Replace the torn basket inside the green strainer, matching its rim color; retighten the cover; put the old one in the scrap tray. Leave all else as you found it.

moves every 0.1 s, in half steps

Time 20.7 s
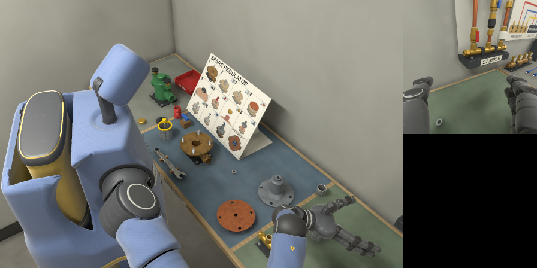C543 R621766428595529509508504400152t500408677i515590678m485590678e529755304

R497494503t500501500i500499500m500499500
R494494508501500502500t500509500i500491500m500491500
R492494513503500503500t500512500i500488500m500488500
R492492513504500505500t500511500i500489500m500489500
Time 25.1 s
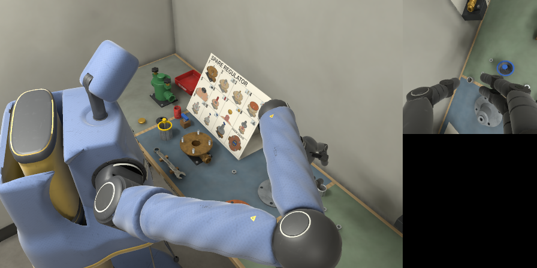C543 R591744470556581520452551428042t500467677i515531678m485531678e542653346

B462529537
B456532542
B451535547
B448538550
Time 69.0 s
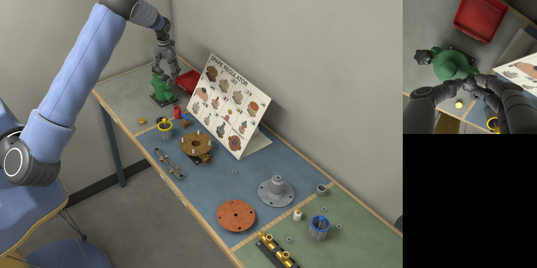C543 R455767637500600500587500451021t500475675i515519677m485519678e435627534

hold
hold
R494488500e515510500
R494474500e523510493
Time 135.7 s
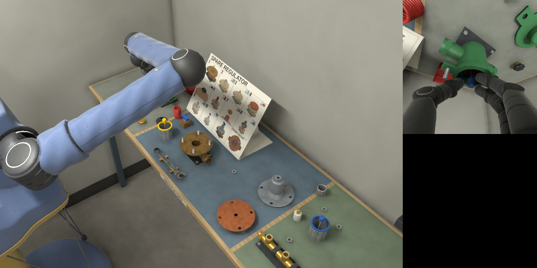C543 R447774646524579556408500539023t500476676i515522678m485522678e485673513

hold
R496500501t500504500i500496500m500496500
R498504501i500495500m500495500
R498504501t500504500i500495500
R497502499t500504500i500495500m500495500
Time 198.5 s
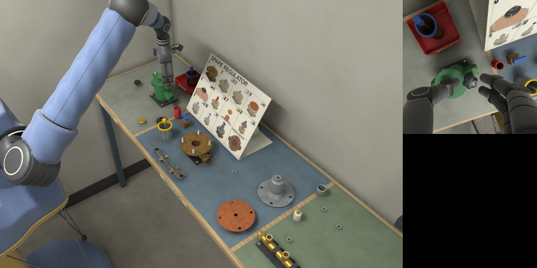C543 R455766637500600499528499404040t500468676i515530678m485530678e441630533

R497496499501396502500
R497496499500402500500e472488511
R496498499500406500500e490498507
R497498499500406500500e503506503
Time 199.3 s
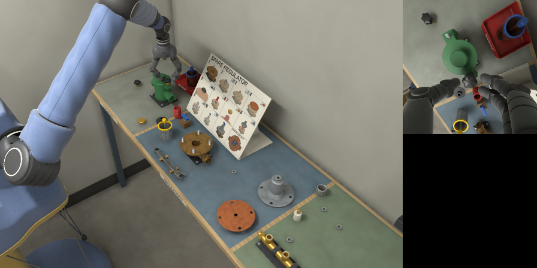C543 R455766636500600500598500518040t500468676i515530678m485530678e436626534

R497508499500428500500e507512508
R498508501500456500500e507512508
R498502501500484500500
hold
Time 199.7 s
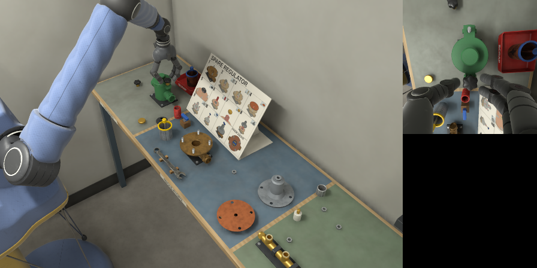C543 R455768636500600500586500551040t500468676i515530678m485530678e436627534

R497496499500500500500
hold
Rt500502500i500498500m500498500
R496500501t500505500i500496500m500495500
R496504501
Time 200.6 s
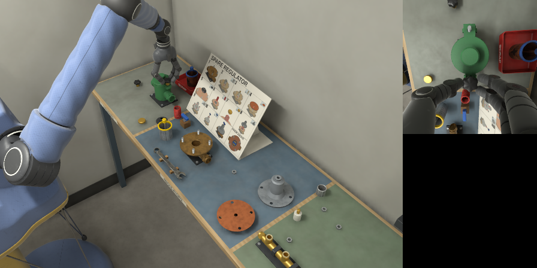C543 R455769636500600500586500551027t500475677i515525678m485523678e437628534

R498496501500512500500t500504499i500498500m500497499
R496496501500530500500t500521492i500486495m500485494
R496498501500560500500t500536483i500475490m500474489
R496498501500588500500t500541476i500469485m500469485e553540494
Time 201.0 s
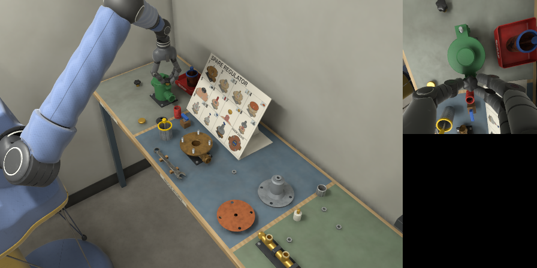C543 R455769636500600500596500529022t500477676i515523677m485520677e440630533

R499496503499604498500t500540477i500469486m500471486
R499496503499608498500t500540477i500468485m500470486
R499496503500608500500i500468486
R501496502500608500500
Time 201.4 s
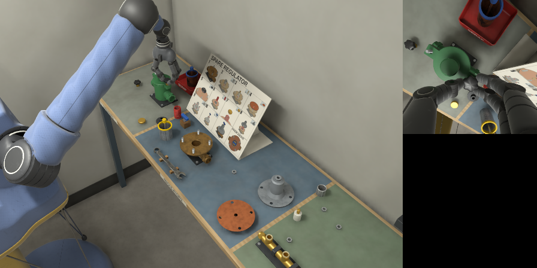C543 R455769636500600500588500453020t500478676i515522677m485519677e451638531

R500496500500608500500
R500496500499608498500
R500496500499606498500
R498496501500604500500e530540501
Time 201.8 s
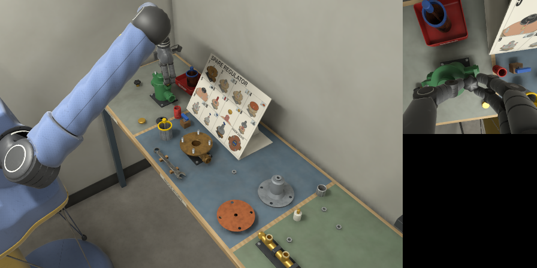C543 R455769637500600500527500404020t500478676i515522677m485519677e459646530

R498496501500604500500
R497496499500602500500
R497496499500602500500
R497496499500602500500e520536504
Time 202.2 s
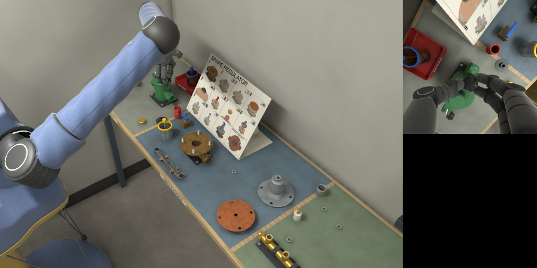C543 R455769637500600500452500412020t500478676i515522677m485519677e465654530

R497496499499602498500
R495496497499602498500
R495496497500600500500
R496496499500598500500e516534505
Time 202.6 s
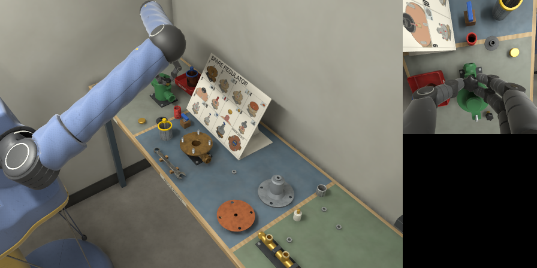C543 R456769636500600500405500470020t500478676i515522677m485519677e470661529

R495496497500598500500
R494496500500598500500e512528505
R494496500500596500500
R494496500499596498500
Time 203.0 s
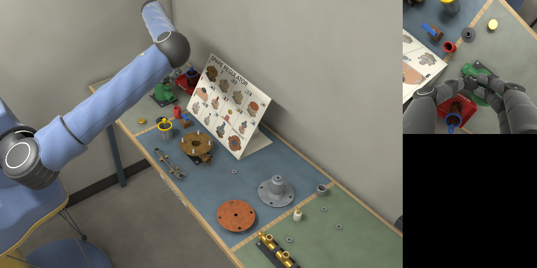C543 R456769636500600500409500542020t500478676i515522677m485519677e473667529

R494496500500596500500
R492496501500594500500e504520507
R492496502500588500500e497506509
R492496502500586500500e498506507
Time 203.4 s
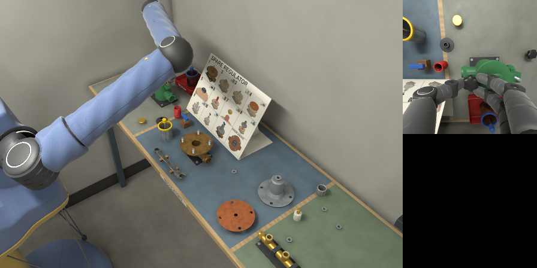C543 R456769636500600500457500590020t500478676i515522677m485519677e474670530

R492496502500586500500i500468485m500471487e493492504
R494496502500584500500e494494506
R493496504499584498500
R493496504500586500500e504522507
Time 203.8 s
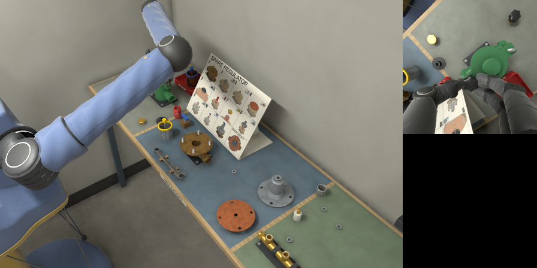C543 R455769636500600500520500598020t500478676i515522677m485519677e474670530

R495496504500586500500e496498506
R495496504500584500500e493492504
R495496504500582500500
R495496504500556500500
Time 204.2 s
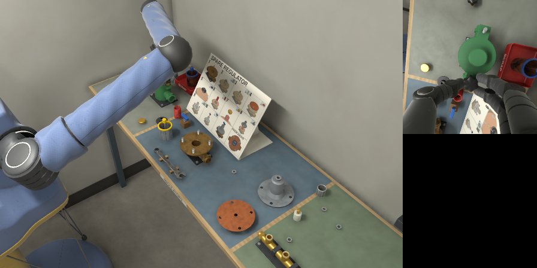C543 R455769636500600500575500567020t500478676i515522677m485519677e474671530

R497496503500522500500
hold
R495496504500500500500
hold
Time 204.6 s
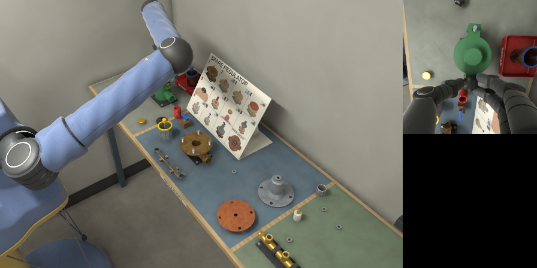C543 R455769636500600500581500558020t500478676i515522677m485519677e475672530

Rt500535482i500472488m500475490
Rt500515494i500488496m500489497e495494504
R497494503t500499500i500501500m500501500e490484503
R497492503t500498500i500502500m500502500e490480501
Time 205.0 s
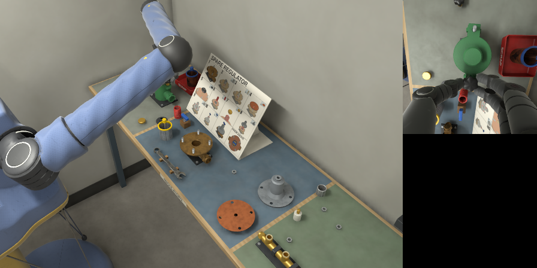C543 R455769636500600500581500558023t500476676i515523677m485520677e474670530

R497490503500496500500t500498500i500503500m500503500e490482501
R494486502500480500500t500498500i500503500m500504500e496494501
R496482499500458500500t500495500i500505500m500508500
R498486501500434500500t500494500m500508500
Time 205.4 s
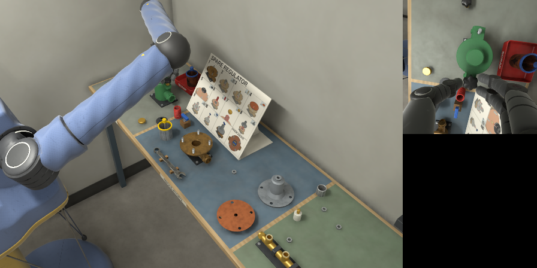C543 R455767636500600500571500570031t500473676i515527677m485525678e472666530

R498490501500414500500
R497494499500404500500t500498500i500502500m500502500e485476500
R497496499500402500500
R497496499500400500500e485476500
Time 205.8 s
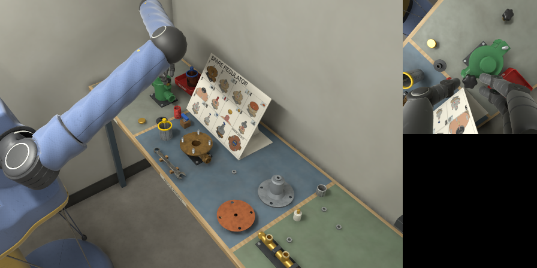C543 R455766636500600500511500599040t500468676i515530677m485531678e470661529

R498496501500400500500
R498498501500402500500e482474504
R497498499500402500500
R497496499500400500500e480472502
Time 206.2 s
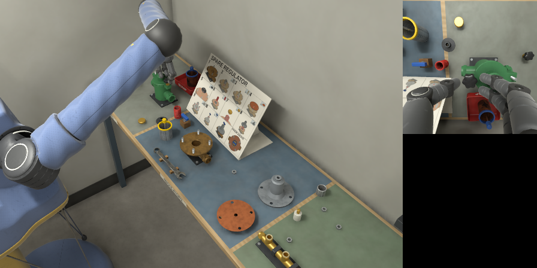C543 R455766636500600500440500580040t500468676i515530677m485531678e466654529

R498498501500400500500
R498496501500398500500e477472505
R498496501500396500500
R498496501502396499500e472468505
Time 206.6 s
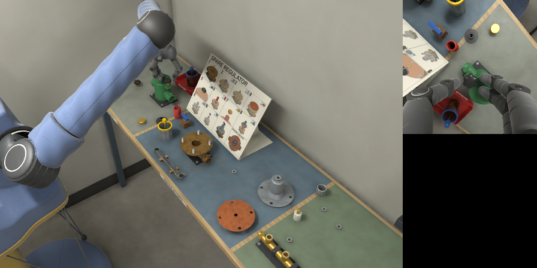C543 R455766636500600500401500515040t500468676i515530677m485531678e461647530

R496498499500398500500
R496496499500398500500
R496496501500396500500e467470508
R498496501500396500500
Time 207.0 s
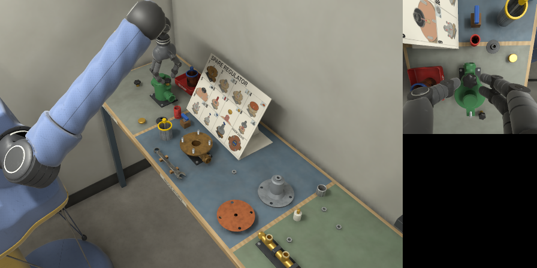C543 R455766636500600500419500441040t500468676i515530678m485531678e453640530

R498496501500396500500
R496498499501394502500e461472510
R497496499503392501500
R496496499502392499500
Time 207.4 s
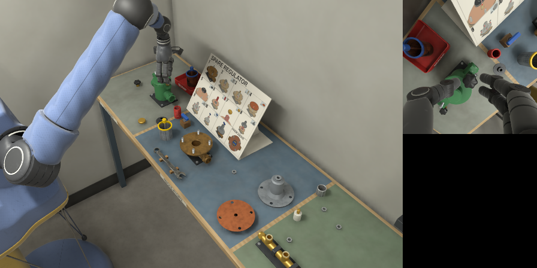C543 R455766636500600500486500401040t500468676i515530678m485531678e445632532

R497496499500396500500
R497498499500400500500
R498498501500404500500
R497496499500406500500e486496509
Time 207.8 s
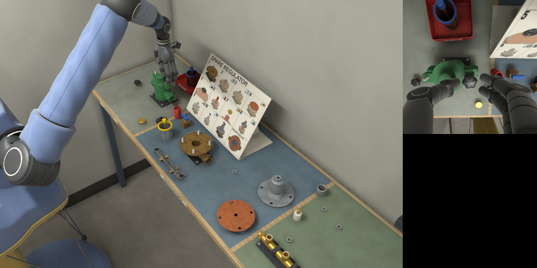C543 R455766636500600500558500419040t500468676i515530678m485531678e436626534

R497496499500406500500e503504503
R497498499501406502500e507508502
R496498499500406500500e503508503
R496498499500406500500e503506503
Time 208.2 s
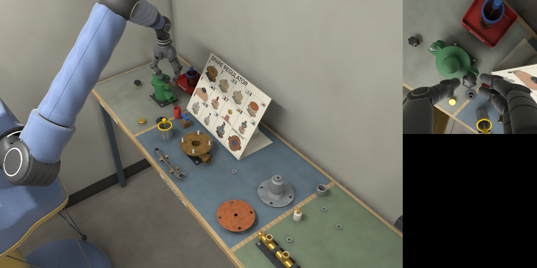C543 R455766636500600500597500476040t500468676i515530678m485531678e436626534

R496498499500406500500e504506505
R497500499500410500500e506508504
R497506499500422500500e506512506
R498508501500444500500e507512508
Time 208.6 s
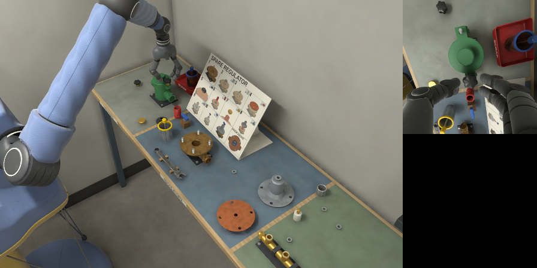C543 R455767636500600500591500541040t500468676i515530678m485531678e436627534

R498504501500472500500
hold
hold
R496500499t500503500i500498500m500497500
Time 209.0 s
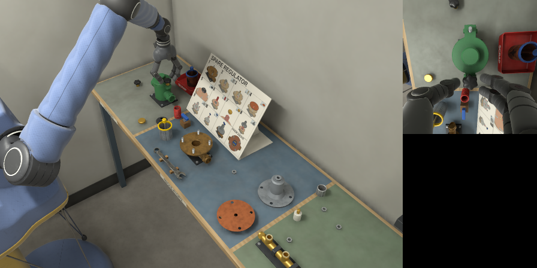C543 R455767636500600500585500552040t500468676i515530678m485531678e436627534

R497506499t500505500i500496500m500496500
R498508501m500496500
Rt500505500i500496500m500496500
Rt500504500i500496500m500496500
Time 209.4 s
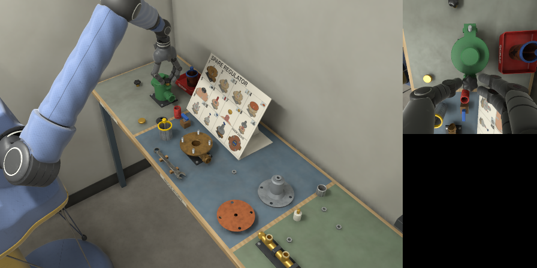C543 R455769636500600500585500552031t500473676i515527677m485526678e437628535

R496496499500502500500t500499500m500496500
R497496499500516500500t500499500i500496501m500496501
R498496501500534500500i500496501m500496501
R498498501500566500500i500496500m500495500e539530496
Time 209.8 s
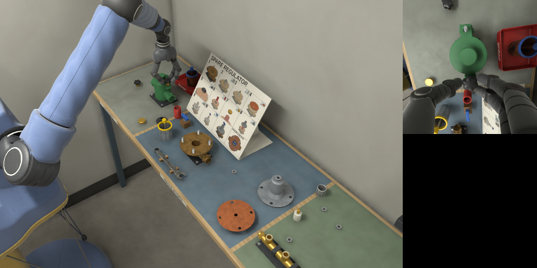C543 R455769636500600500591500541027t500473677i515523678m485522678e438628534

R496500501500594500500i500494500m500494500e557544494
R496500501499604498500i500499500m500499500
R496498501499606498500t500517494i500488496m500487495
R496498499500606500500t500532485i500478490m500475488
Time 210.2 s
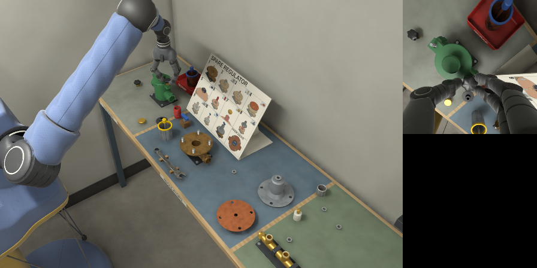C543 R455769636500600500595500468024t500473676i515519678m485521679e449636532

R496498499500608500500t500541477i500469484m500465482
R496496499500608500500t500539478i500471485
R496496499500606500500t500539479i500471486m500465483
R496496499500604500500
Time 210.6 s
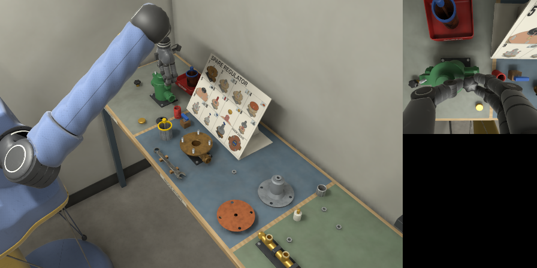C543 R455769636500600500542500409020t500476675i515517677m485520678e458645530

R496496499500602500500e525538505
R496496501500602500500
R496496501500602500500
R496496501500602500500
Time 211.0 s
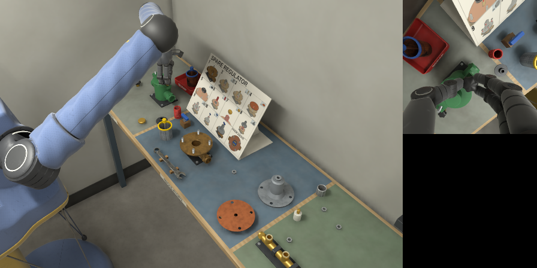C543 R456769636500600500467500406020t500476675i515517677m485520678e464653529

R496496501500602500500e521536506
R496496501499602498500
R496496501499602498500
R496496501502600499500
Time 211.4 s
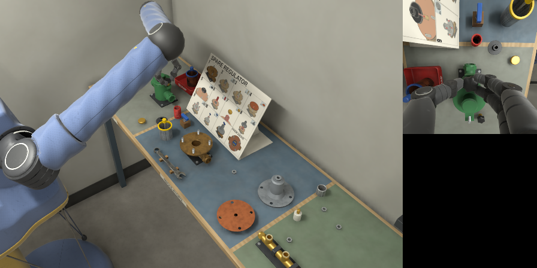C543 R456769636500600500410500455020t500476675i515517677m485520678e469660530

R496496501502598499500e514530504
R496496501500598500500i500472487m500464482
R496496501499598498500
R496496501499596498500
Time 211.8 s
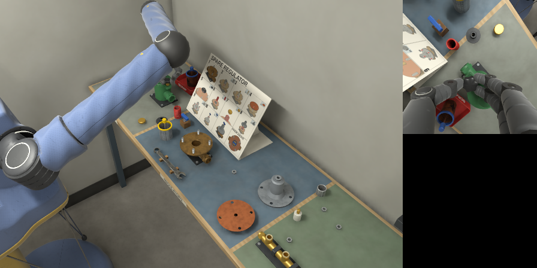C543 R455769636500600500404500528020t500476675i515517677m485520678e472666529

R496496501500596500500e509526508
R496496501500598500500
R496496501499594498500e502516508
R496496501499588498500e498508507
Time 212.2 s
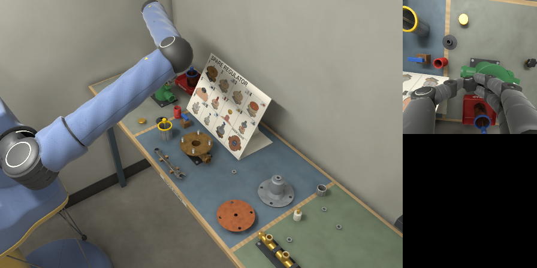C543 R455769636500600500446500584020t500476675i515517677m485520678e475671530

R496496501500586500500e497504505
R496496501500586500500e493492504
R498496501500584500500
R496496501500584500500e501512508
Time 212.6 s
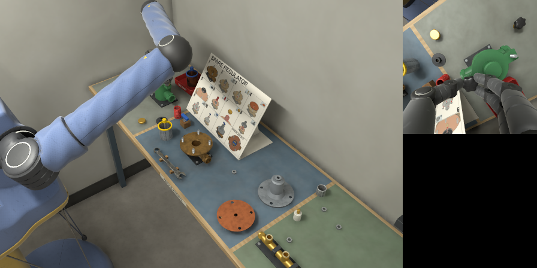C543 R455769636500600501507499600020t500476675i515517677m485520678e474670529

R496496499498586501500
R496496499498586501500e494496506
R496496499500586500500e494492506
R496496499499580498500
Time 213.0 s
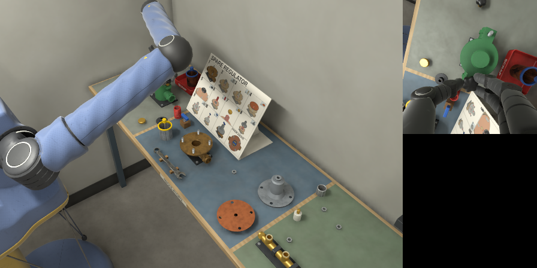C543 R455769636500600500566500575020t500476675i515517677m485520678e474670530

R496496499500550500500
hold
hold
hold
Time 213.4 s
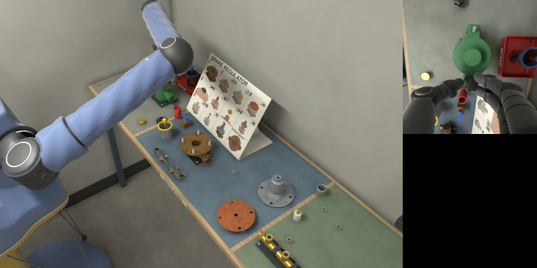C543 R455769636500600501581499559020t500476675i515517677m485520678e475672530

Rt500521492i500485494m500480492e493492504
R496494499t500499500i500499500m500499500e489484506
R496492499t500499500i500501500m500501500e489482504
R497490499500496500500t500497500i500502500m500502500e491486505
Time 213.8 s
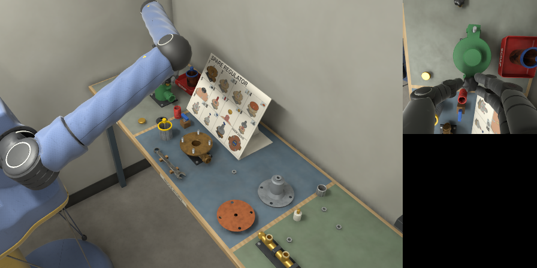C543 R455769636500600500581500559024t500474676i515519678m485522679e473668530

R497482499500478500500t500497500i500503500m500503500e497496503
R497480499500454500500t500493500i500510500m500508499
R499486498500430500500i500511500m500508499
R497492499500410500500t500497500i500508500m500506499e487478504
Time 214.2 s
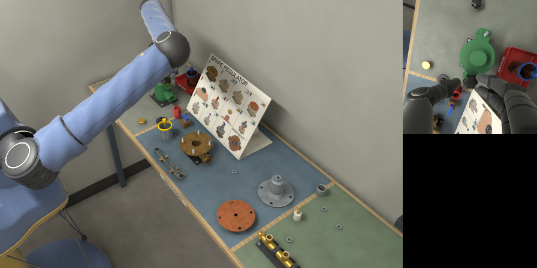C543 R455766636500600500558500581037t500468676i515527678m485529678e472665529

R497494499500402500500t500500501m500502500e483474505
R498494501500402500500
R498496501500402500500
R497496499500402500500e483474505
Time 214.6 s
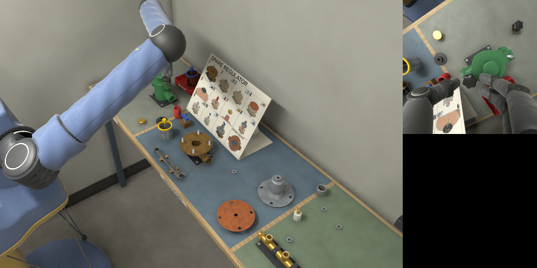C543 R455766636500600500488500599040t500468677i515530678m485531678e469660529

R497498499500402500500
R498496501500402500500
R498498501500400500500e477474505
R498498501500398500500
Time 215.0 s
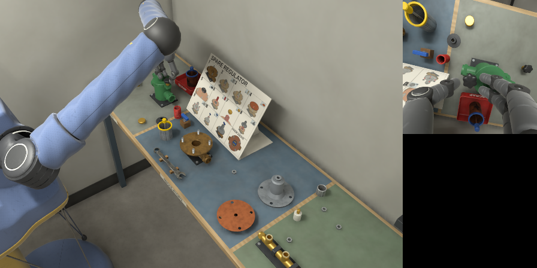C543 R455766636500600500424500565040t500468677i515530678m485531678e465653529

R497496499502398499500
R498496501502398499500e475468506
R498496501500398500500
R496496501500398500500
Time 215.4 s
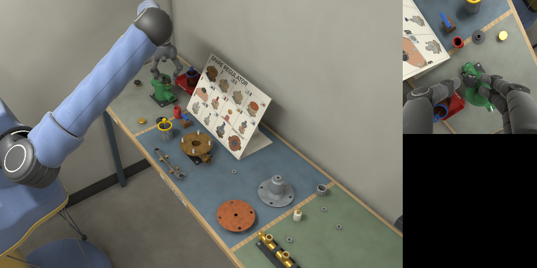C543 R455766636500600500400500493040t500468677i515530678m485531678e459645530

R496498499500396500500e469472508
R496498499502394499500
R496496499502394499500e463468508
R498496501500392500500
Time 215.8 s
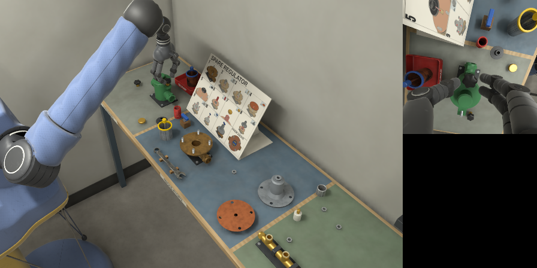C543 R455766636500600500435500424040t500468677i515530678m485531678e451637530

R496496499500392500500
R498496501500392500500
R497498499500392500500e456472514
R497496499502396499500
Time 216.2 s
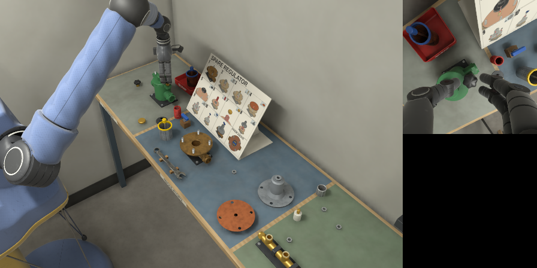C543 R455766636500600499511499401040t500468677i515530678m485531678e441630533

R496496499502400499500
R497502499500412500500e476494512
R497508499500426500500e495506510
R498508501500452500500e506510506
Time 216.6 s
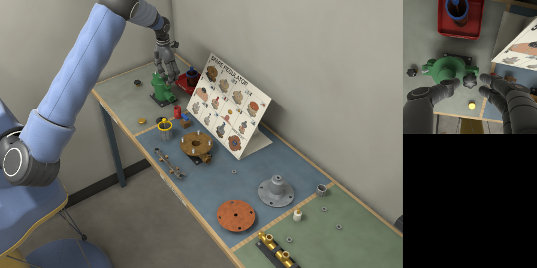C543 R455767636500600500570500429040t500468677i515530678m485531678e436627534

R498502501500480500500
hold
R496496499
hold
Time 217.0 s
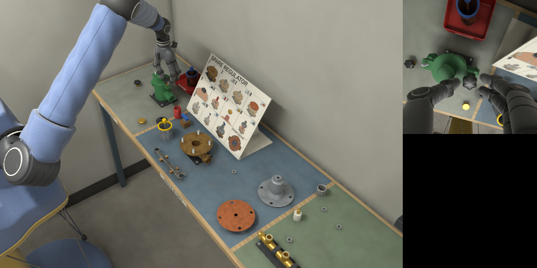C543 R455767636500600500576500436040t500468677i515530678m485531678e436627534

hold
R498504501t500505500i500496500m500495500
R498510501e518520505
R498508501t500505500i500496500m500495500
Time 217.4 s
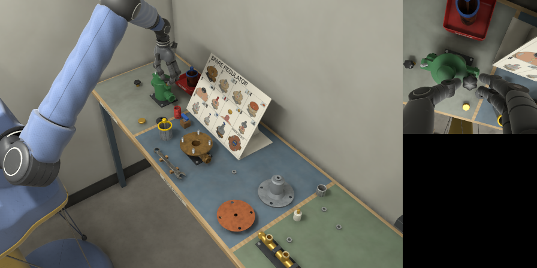C543 R455769636500600500576500435033t500472677i515528678m485528678e437628534

R497504499t500505500i500496500m500495500
Rt500501500i500496500m500495500
R496496499t500499500i500496500m500495500
R497496499500502500500t500499500i500496500m500499500
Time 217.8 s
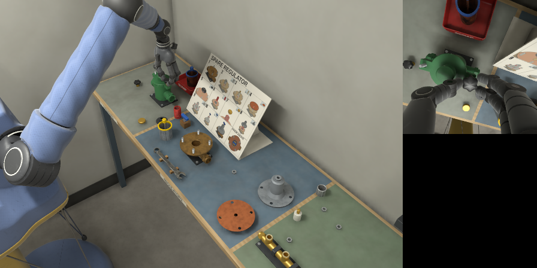C543 R455769636500600500576500435028t500473677i515524678m485523678e438629534

R497498499500506500500t500509497i500495498m500494498
R496498501500516500500t500523491i500485494m500484494
R496496501500532500500t500533485i500478491m500477490
R498496501500564500500t500530486m500479491
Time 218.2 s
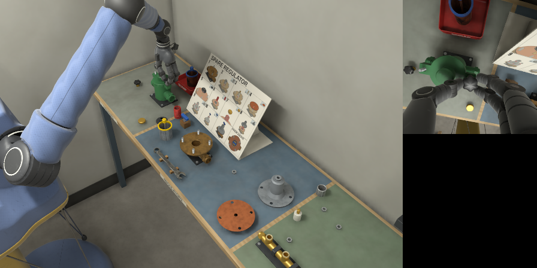C543 R455769636500600500567500426022t500477676i515522677m485520677e440630534

R500496500500594500500i500477491
R500496500500608500500t500532484i500473489m500477490
R499496498500610500500t500536481i500471487m500474488e543538497
R499496498499608498500t500539478i500468485m500471487
